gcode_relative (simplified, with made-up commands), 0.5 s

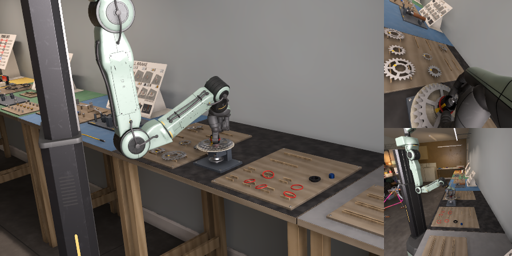R 433 191 93, -2 3 -100, 38 92 2, 19, tips 22 30 129, 23 82 131, 8 53 81, -13 50 72. Base. Camera -66 -1510 691, 22 93 -29, 96 -26 -8

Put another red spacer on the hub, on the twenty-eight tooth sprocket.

G91 G1 X0.2 Y0.1 Z-2.3 A0.0 B0.0 C0.0 S15.9
